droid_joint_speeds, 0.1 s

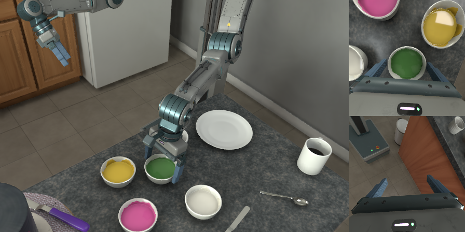R joints 54 -5 46 31 -110 39, 723 -79 111, -24 50 -83, 50 80 34, 110. L joints 52 22 37 17 -82 -18, 767 509 45, 17 0 -98, 0 -100 0, 110. Torso joints 891. Camera 1218 954 815, -55 -50 -67, -71 70 7

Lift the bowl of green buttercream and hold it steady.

[0.00, 0.00, 0.00, 0.00, 0.00, 0.00, 0.00, 0.02, 0.00, -0.02, 0.00, -0.01, -0.01, 0.16, 0.000]
